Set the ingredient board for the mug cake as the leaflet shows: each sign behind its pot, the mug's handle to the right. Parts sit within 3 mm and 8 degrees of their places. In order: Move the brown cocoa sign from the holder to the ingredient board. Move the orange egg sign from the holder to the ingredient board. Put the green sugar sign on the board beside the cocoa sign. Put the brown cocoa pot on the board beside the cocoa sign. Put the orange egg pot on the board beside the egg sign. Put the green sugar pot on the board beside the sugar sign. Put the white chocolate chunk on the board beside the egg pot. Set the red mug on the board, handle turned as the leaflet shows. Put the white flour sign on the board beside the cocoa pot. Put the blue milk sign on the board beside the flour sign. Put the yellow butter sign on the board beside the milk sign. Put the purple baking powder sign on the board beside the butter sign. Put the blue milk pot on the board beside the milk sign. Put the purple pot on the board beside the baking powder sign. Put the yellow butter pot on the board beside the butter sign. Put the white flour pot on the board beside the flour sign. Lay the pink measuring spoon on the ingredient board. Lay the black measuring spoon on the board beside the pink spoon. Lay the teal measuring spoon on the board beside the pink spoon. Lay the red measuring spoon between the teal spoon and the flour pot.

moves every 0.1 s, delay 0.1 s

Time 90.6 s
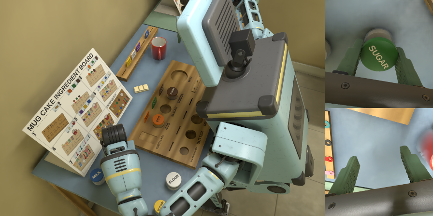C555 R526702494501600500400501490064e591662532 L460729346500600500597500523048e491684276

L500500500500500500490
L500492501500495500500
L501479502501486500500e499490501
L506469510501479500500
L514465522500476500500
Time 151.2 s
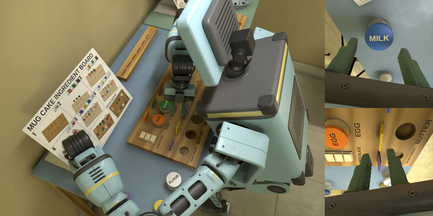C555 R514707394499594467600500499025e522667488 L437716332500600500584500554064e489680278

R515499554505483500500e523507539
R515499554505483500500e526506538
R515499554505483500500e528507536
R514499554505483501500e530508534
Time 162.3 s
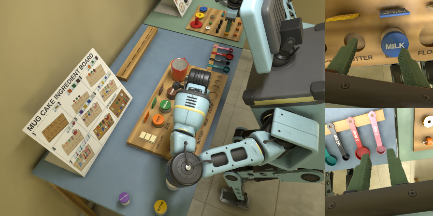C555 R580703518500600500530500595025e644678548 L525711388499600500569500573064e515675314

L467502461499509500500
L467504462499509500500e520504463
L467504462500509500500
L467503461500509501500
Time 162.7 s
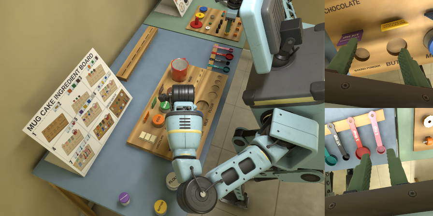C555 R579703518500600500530500595025e644678548 L513712372500600500577500564064e522677301

L467504461499509501500
L467503462499509500500
L467503462500509500500
L467503462500509501500
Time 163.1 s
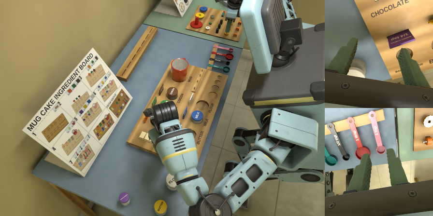C555 R579703518500600500530500595025e644678548 L497713353501600500586499551064e533680288

L467504462499509501500
L467504462499509501500
L467504461500509500500e506498494
L467503461500509500500
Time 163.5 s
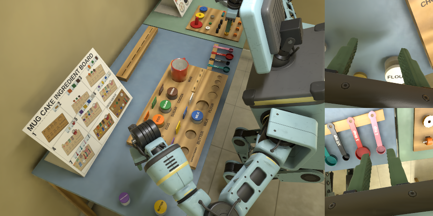C555 R579703518500600500530500595025e644678548 L485715337500600500591500540064e536681285

L467503462499509501500
L468504464499509501500
L470503467500509501500
L475502472500509501500
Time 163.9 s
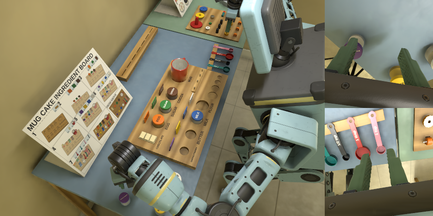C555 R579703518500600500530500595025e644678548 L469716318500600500597499526064e536681285

L481502479499509500500
L487501487499508500500
L494500494
hold
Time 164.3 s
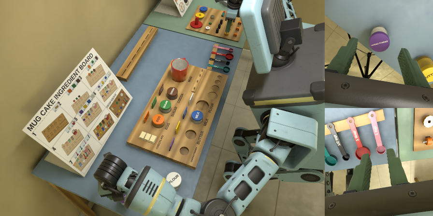C555 R579703518500600500530500595025e644678548 L464717312501600500599499515064e534681287

hold
L501513501500500501486
L501526502
L501527501
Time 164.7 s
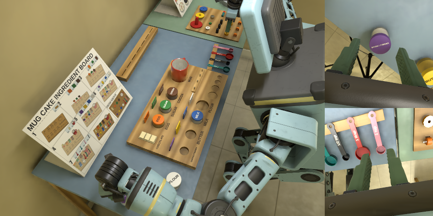C555 R580703518500600500530500595025e644678548 L464723312500600500599500515050e535682286

L500522500500500500500
L500513500
hold
hold
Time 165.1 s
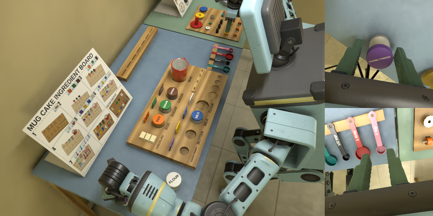C555 R579703518500600500530500595025e644678548 L464729312500600500599500515050e535684285

hold
L500500500500500500460
L500500500500500500460
L500500500500500500460
L500500500500500500490
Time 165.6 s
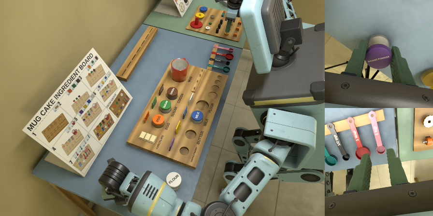C555 R579703518500600500530500595025e644678548 L464729312500600500599500515035e535684285

L500500500500500500490
L500500500500500500490
L503495503500499500500e501496499
L508487507500495500500e501492498
L517483515500493500500
L529485525500492500500
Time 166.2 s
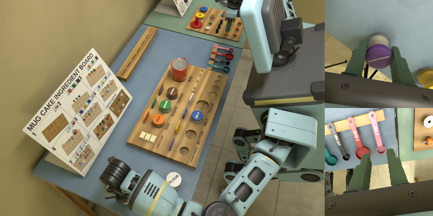C555 R579703518500600500530500595025e644678548 L465726314500600500598500519035e536682285

L536489530500491500500
L539492532501492499500
L540493533501492499500
L541494533501491499500
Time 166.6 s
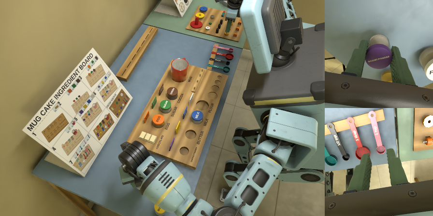C555 R580703518500600500530500595025e644678548 L480721326499600499595501531035e540681281

L540494533500491499500
L540493533500492499500
L540493533501492499500
L540494533501492499500e492495506
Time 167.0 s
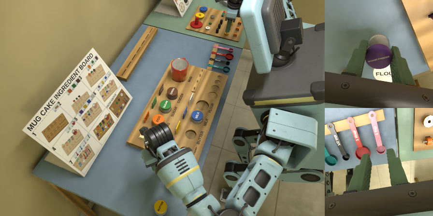C555 R579703518500600500530500595025e644678548 L499717343499600499590501544035e540681281

L539496532501492499500
L536498530501491499500
L528504523500491499500
L518509515500492499500
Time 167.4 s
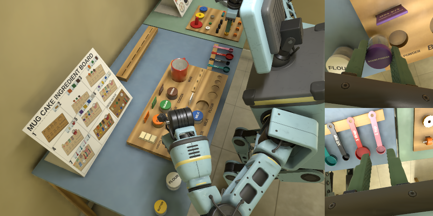C555 R580703518500600500530500595025e644678548 L515716356499600499583501556035e536680285

L510510508500494499500
hold
L500501501501499500500
hold
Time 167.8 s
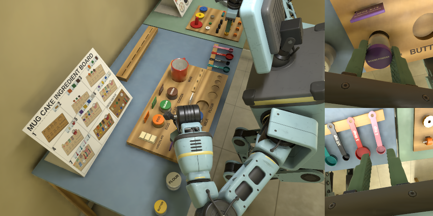C555 R579703518500600500530500595025e644678548 L519719359500600499579501562035e534680286

hold
L500501500
L500503499
L500505499
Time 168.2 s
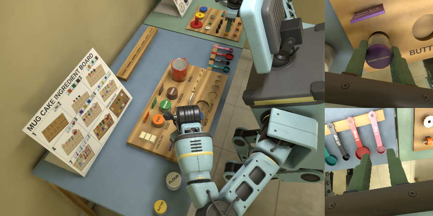C555 R579703518500600500530500595025e644678548 L519720359500600500578500562035e535681286

L500506500
L500506500
L500505500
L501505500
